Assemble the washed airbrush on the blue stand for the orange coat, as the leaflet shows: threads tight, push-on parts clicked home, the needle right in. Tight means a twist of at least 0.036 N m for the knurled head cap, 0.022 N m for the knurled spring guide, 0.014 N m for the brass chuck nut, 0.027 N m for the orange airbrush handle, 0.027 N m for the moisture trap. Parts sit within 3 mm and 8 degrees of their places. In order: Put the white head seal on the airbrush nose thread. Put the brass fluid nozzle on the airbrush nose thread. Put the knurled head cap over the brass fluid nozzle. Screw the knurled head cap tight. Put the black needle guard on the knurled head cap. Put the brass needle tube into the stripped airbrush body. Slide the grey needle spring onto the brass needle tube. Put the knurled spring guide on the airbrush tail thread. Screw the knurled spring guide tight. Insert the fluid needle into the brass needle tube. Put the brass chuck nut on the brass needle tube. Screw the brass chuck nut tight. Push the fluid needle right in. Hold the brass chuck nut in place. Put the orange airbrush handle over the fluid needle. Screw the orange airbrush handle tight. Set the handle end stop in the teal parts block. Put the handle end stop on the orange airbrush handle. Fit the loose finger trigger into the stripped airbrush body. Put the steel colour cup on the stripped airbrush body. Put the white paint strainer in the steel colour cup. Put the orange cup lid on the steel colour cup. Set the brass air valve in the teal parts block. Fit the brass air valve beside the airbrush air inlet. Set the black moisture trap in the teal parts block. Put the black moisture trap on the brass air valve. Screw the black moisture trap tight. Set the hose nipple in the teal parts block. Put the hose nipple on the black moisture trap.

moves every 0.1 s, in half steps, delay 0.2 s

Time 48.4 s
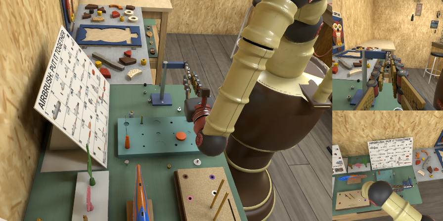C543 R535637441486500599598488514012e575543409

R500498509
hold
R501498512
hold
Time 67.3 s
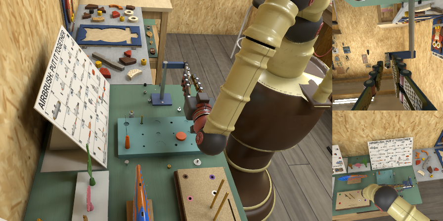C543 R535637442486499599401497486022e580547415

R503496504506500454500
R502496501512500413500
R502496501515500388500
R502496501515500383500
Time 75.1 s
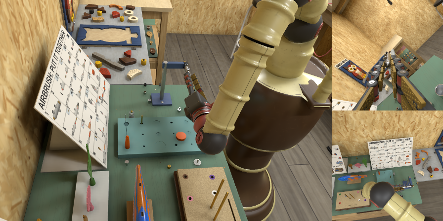C543 R535637442486500599569572510012e577543411

R503496504489500570500
R503498504490500568500
R503498504491502566500
R503498504492502551500
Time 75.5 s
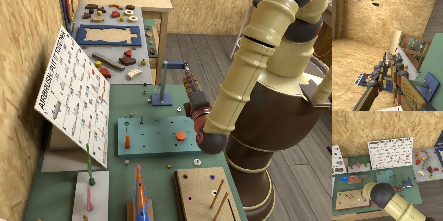C543 R535637442485500599524597504012e577544412

R503498504493500534500
R503498504495500524500
R503498504496500522500
R503498504496500522500
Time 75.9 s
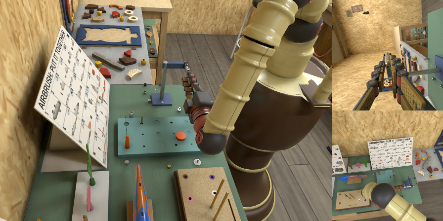C543 R535637442486500599488599498012e578544412

R501496503501500494500
hold
hold
hold
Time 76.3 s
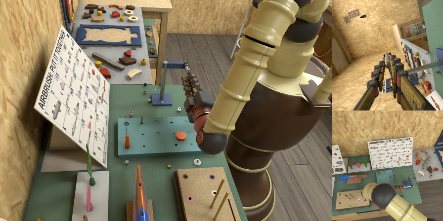C543 R535637442486500599478598497012e578544413

hold
R501498503495500529500
R502498505492498560500
R502498505489498576500
R502498505489500575500
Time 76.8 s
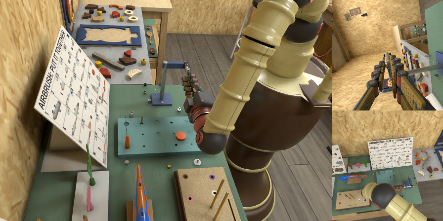C543 R535637442486500599477597497011e578545413

R500498504492500549500
hold
hold
hold
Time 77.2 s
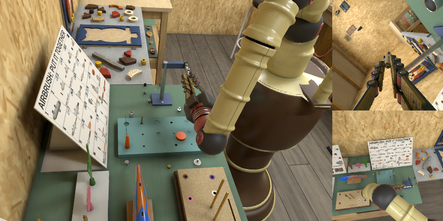C543 R535637442486499599436576491012e578546413

hold
R501498503497500501515
R501498503497500501510
hold
R501498503500498500500
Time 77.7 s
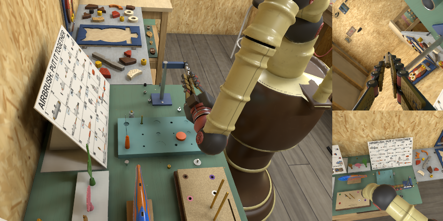C543 R535637442486500599434575491012e579545413

hold
hold
hold
hold
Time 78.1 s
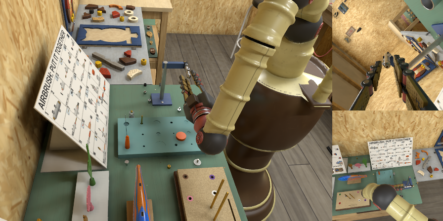C543 R535637442485500599434575490027e579545413

R501496503
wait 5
R506498483
R505498465497500501500
R489496453485502504500
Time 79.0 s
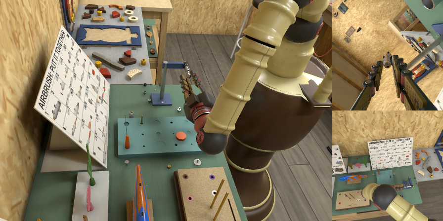C543 R535637442485500599435575490022e579545413

R465494457471504506500
R435496478459504503500
R413502501453500498500
R406506522448494493500
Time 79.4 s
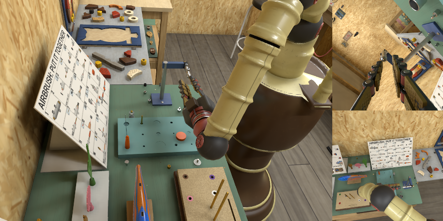C543 R532637433486509599433572484022e580544412

R411510534447492491500
R425514547446490488500
R436520556447490486500
R447524566445490485500
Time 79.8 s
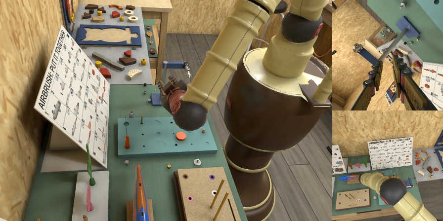C543 R514639436486542590436565460022e576533424

R457528573446490484500
R467530580446490484500
R475534586448492484500
R480536590448492484500
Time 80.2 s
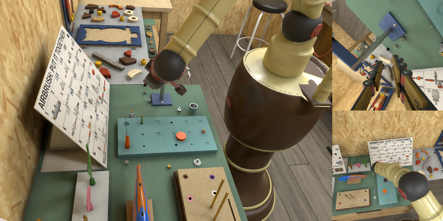C543 R502644449488573567446552434022e575521443

R485540594448494484500
R489542594449494487500
R493546590451494491500
R497550572457496493500
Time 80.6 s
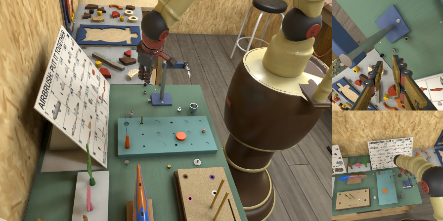C543 R498651464494591541454534418022e573515462

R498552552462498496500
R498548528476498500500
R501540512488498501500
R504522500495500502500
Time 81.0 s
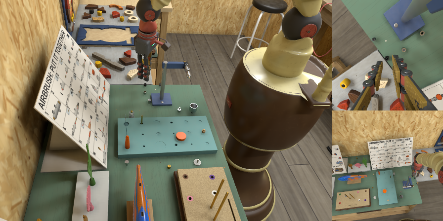C543 R496663481501600506458506409022e567517478

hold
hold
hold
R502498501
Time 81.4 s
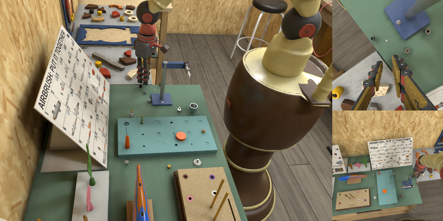C543 R496669482500600500458500409022e565520481

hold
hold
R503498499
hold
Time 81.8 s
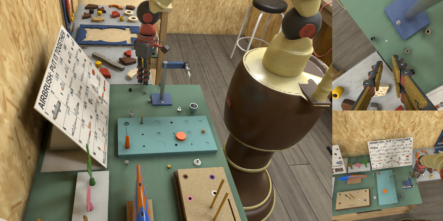C543 R496669482500600500458500409022e565520481

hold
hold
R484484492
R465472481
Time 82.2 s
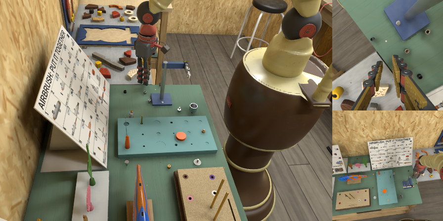C543 R496669482500600500458500409022e564520481

R443472460
R438484444
R434492443
R438496453
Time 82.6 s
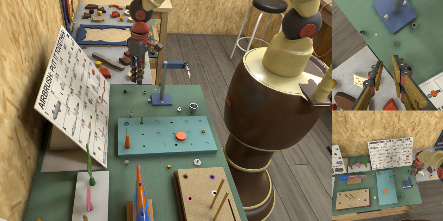C543 R488665477500600500458500409022e563521479

R460510472
R481524489
R498522499
hold
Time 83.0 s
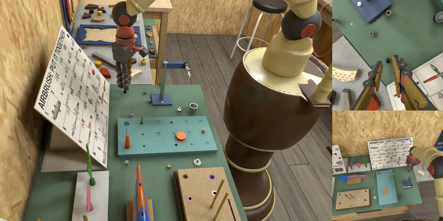C543 R477667468501600500458501409022e556526474

hold
R504496502
hold
hold
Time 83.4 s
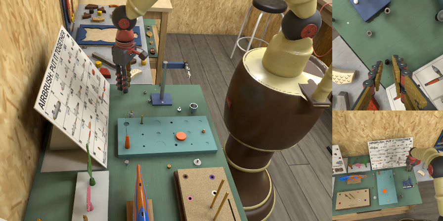C543 R477669468500600500458500409022e554528474

hold
R501496503
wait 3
R503506504
R502516505502500501500
R502520505
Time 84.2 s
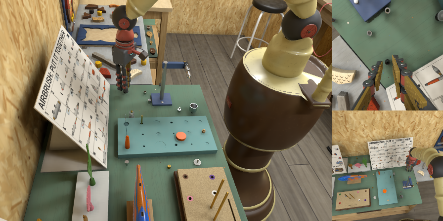C543 R476669468500600500458500409022e554528474

R499516502
R502510501
R504504502
hold
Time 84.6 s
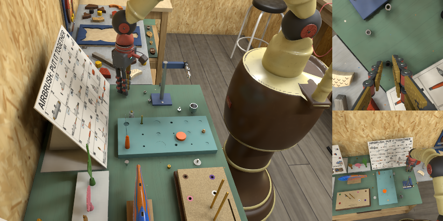C543 R476673469500600501458501409022e553530474

hold
R501498503500500500485
hold
hold
hold
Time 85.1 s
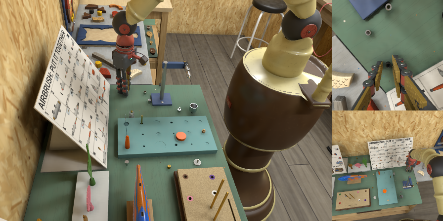C543 R476674469500600501458501409022e552531474

R504496502
hold
hold
R502496501500500500496
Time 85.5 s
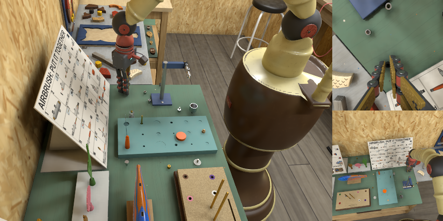C543 R476674469500600501458501409010e552531474

hold
hold
hold
hold
hold
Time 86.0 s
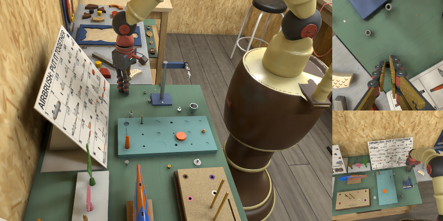C543 R476674469500600501458501409009e552531473

hold
R504478502500498500500
R507460499504496500500
R523448493516492499500
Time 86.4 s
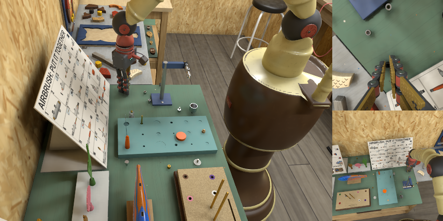C543 R476673469500600501458501409009e552531473

R543454483530488497500
R562460471543484493500
R567464461550482492500
R569468455553482491500
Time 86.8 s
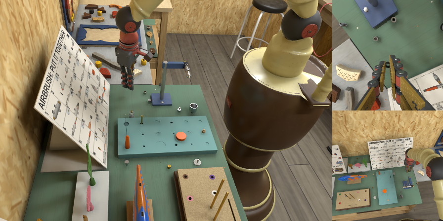C543 R482665466501599514464513408009e557525470

R569470453554484492500
R569470451554484492500
R568468448555484490500
R569466446553484490500
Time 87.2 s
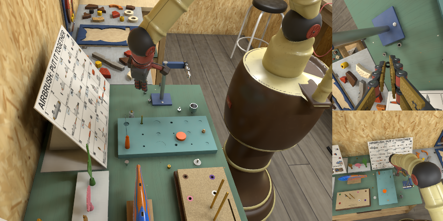C543 R496659457501587548477547415009e564523454

R572466445553484490500
R576464447553486490500
R576462450554486488500
R577458452554486488500
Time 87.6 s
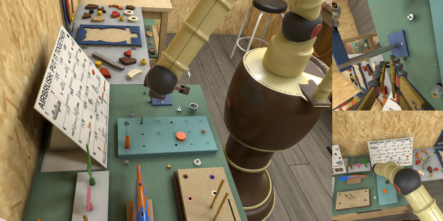C543 R509652446498564576489576436009e568528436

R580456456554486488500
R580454462554486488500
R575454471552486487500
R562458485548488487500
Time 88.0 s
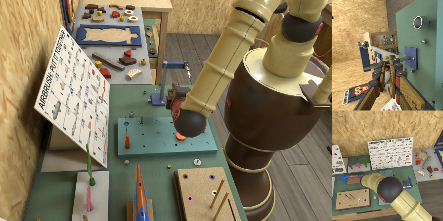C543 R523645437494537593500593462009e574537419

R547468498543490487500
R525480516530494492500
R510490527516498494500
R501496522505500498500
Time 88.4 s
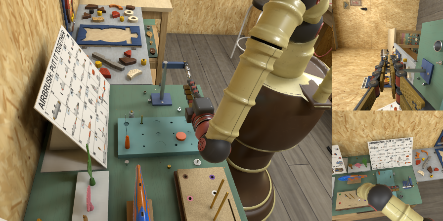C543 R536637432486504599511599498009e579544409

R501498512
hold
hold
hold
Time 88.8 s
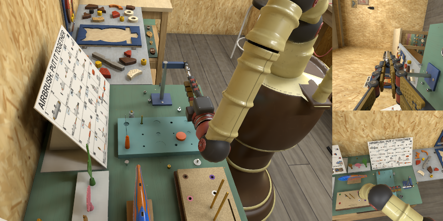C543 R536637436486500599512599502009e579545409

R500496504
R501496507
R500496509
R501496512
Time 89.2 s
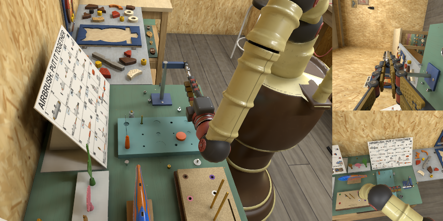C543 R536636436486500599512599502009e579545409

R501496512
R502496510
R501496507
R501496507
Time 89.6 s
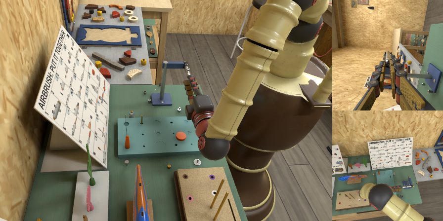C543 R536636438486500599512599502009e578545409

R501496507
R501496507
R502496510
R502496510
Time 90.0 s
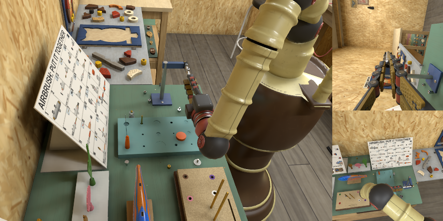C543 R535636438486500599512599502009e578544410

R503496504
hold
hold
hold
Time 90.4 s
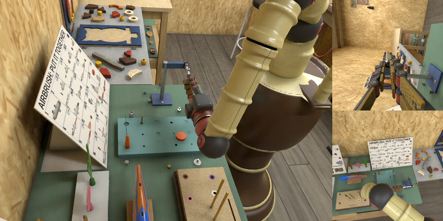C543 R535636439486500599512599502009e578544410

hold
hold
R503496504500500500514
R503496504500500500511
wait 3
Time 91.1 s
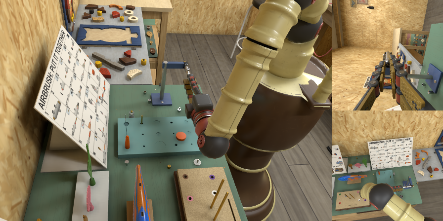C543 R535636439485500599512599502011e578544410

hold
hold
hold
R503496499
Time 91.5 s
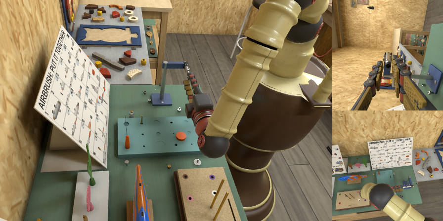C543 R536636439486500599512599502020e578544410

R504498486496500498500
R503498475488500497500
R494502471474500494500
R482506476461500493495
R468512483451500491500
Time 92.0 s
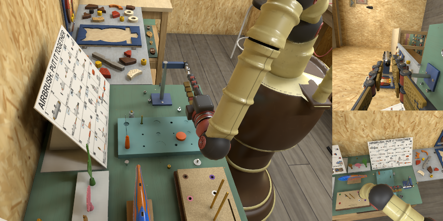C543 R536637436486503599514599499020e579544410

R458518487445500490500
R449524485442502491505
R447526482442502491500
R444528478444500492500
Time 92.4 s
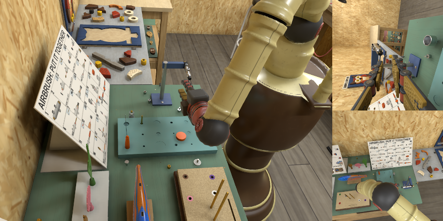C543 R530639431487534593520593469020e581533416

R444528478443500493500
R444528478443502493500
R439524478441502494500
R437522479441502494500
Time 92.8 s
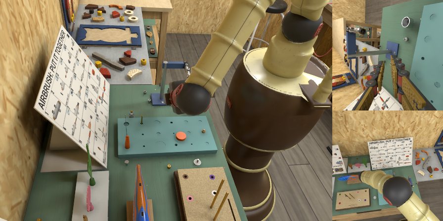C543 R518646427491567574524573437015e578525427

R435518483443500495500
R438516486443500495500
R442512491443500495500
R458510496447500495500
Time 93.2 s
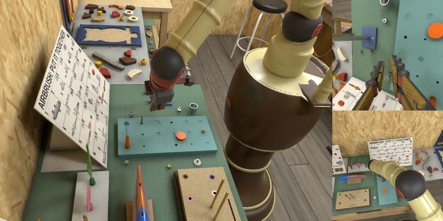C543 R505651423496590543526542413015e574520439

R471512500455500497500
R487518500469500496500
R497524501481500498500
R504518500
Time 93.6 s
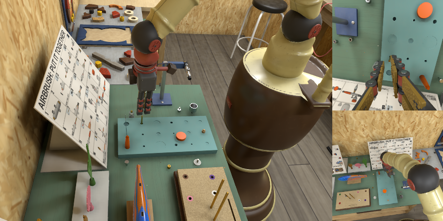C543 R495654421499600509527509404015e570518450

hold
hold
R505498504
hold
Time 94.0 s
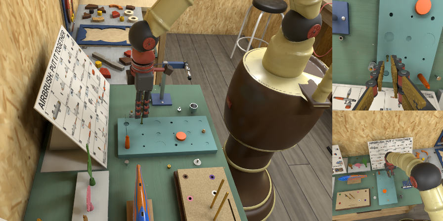C543 R495658421500600501527500404015e568519452

R501504503
R499512502
R501520503
R501522503
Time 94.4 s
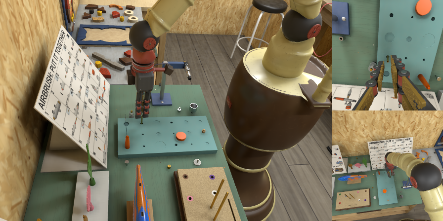C543 R495658421500600500527500404015e568519452

R501514503
R503506504
R503500504
hold
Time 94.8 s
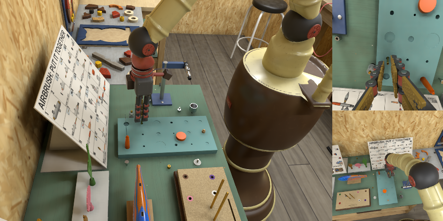C543 R494663421500600501527500404015e565522451

hold
R502498501500502500485
hold
R502496501500500500500
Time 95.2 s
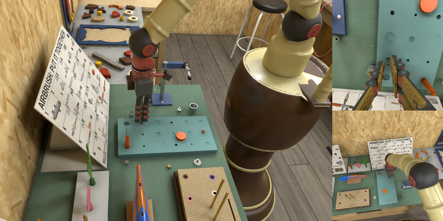C543 R495664421500600501527500404015e565522451

hold
hold
hold
hold
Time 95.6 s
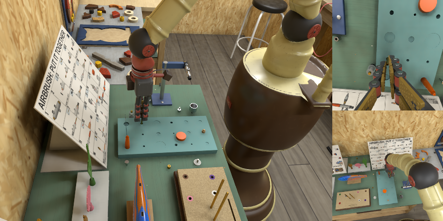C543 R494664421500600501526501404005e565522451

hold
hold
hold
R501478503
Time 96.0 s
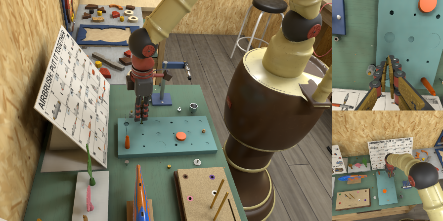C543 R495664421500600501526501404004e565522451

R502458505498502499500
R499444511491508496500
R498446523480514491500
R494454550465518486500
R490460577455520483500
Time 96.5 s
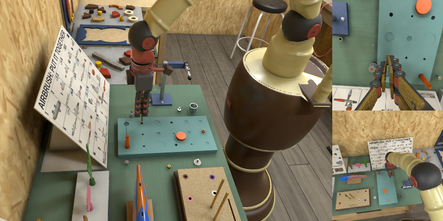C543 R494657421501600498524498403004e568519453

R493468600451518482500
R497474611449516483500
R504482614449516483500
R513488614449514483500
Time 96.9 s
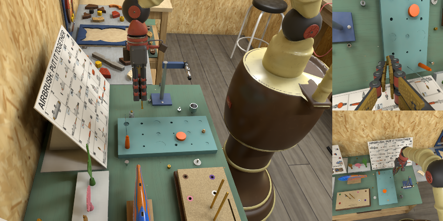C543 R493650435510595471510470405004e566516469

R525494613449512483500
R534496611449512483500
R548496606447510482500
R558492598447510482500
